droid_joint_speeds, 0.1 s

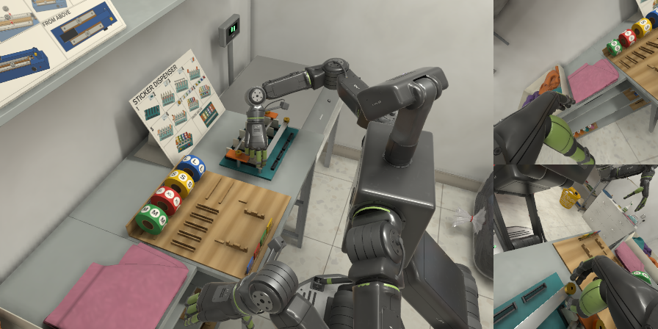R joints 94 57 -102 95 128 -73 -82, 424 -220 854, 1 0 -100, -36 93 -1, 31, tips 15 24 124, 24 70 125, 6 70 125, -10 40 66, -22 39 59. L joints 140 107 -99 125 -91 95 -161, 311 439 1020, -1 0 -100, -100 0 1, 96, tips 15 12 123, 21 -106 124, 4 -106 125, -13 -107 122, -28 -104 102. Torso joints 327. Base. Camera 147 783 1792, 23 -70 -68, -95 -31 0

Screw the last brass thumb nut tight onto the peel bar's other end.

[0.00, -0.66, -0.04, -0.55, -0.06, -1.11, -1.53, 0.68, 0.000, 0.000, 0.000, 0.000, 0.000, 0.000, 0.000, 0.000, 0.000, 0.000, 0.000, 0.000, 0.000, 0.000, 0.000, 0.00, -0.01, 0.01, -0.01, 0.01, 0.01, 0.00, 0.00, 0.000, 0.000, 0.000, 0.000, 0.000, 0.000, 0.000, 0.000, 0.000, 0.000, 0.000, 0.000, 0.000, 0.000, 0.000, -0.004, 0.000, 0.000, 0.00]
